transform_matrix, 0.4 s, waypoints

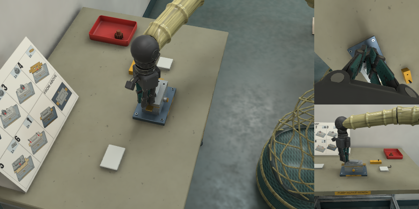R 892 131 97, 0 -1 -100, 44 -90 1, 12. Camera 931 1039 1132, -6 -65 -76, -100 8 0
matrix: 0.898 0.440 0.002 0.892 0.440 -0.898 -0.007 0.131 -0.002 0.008 -1.000 0.097; gripper: 0.012

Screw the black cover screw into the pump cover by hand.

matrix: 0.205 0.979 0.001 0.877 0.979 -0.205 -0.006 0.142 -0.006 0.002 -1.000 0.096; gripper: 0.024
